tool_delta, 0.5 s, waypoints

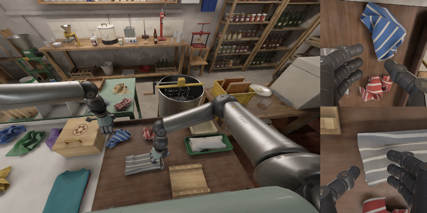R -3 728 234, -2 100 0, -98 -2 -19, 41, tips 0 -30 145, 23 28 147, 0 29 147, -23 29 147. L -308 590 363, 0 100 -1, -11 1 99, 32, tips 0 26 145, 23 -24 147, 0 -24 147, -23 -24 147. Base. Camera 780, 0 73 69, 100 0 0

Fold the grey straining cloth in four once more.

R500497533500501498501t500500500i500500500m500500500r500500500 L500500500500500500499t500500500i500500500m500500500r500500500 B500500500
